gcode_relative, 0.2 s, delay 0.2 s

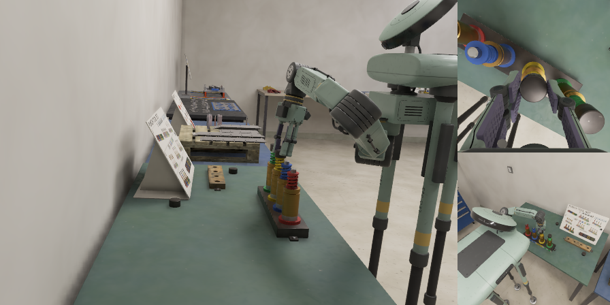R 519 -45 202, 19 11 -98, 50 -86 0, 37. Base. Camera 806 1280 485, -9 -97 -22, -100 8 5

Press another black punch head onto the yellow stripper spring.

G91 G1 X0.2 Y0.0 Z1.5 A0.0 B0.0 C0.0 S0.0
